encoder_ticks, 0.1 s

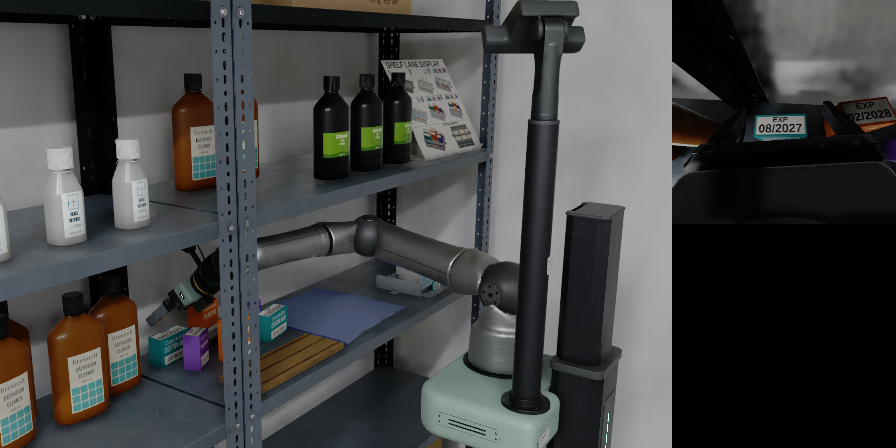R joints 14 83 89 89 49 -71 76, 713 306 970, 76 11 -64, 14 -99 -1, 110. Torso joints 519. Base. Camera -510 1388 1554, 56 -79 -23, -82 -58 0
2212,2990,3058,3066,2609,1235,2910,110,519,0,0,2048

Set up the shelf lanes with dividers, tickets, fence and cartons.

2182,2996,3054,3039,2646,1199,2920,110,519,0,0,2048
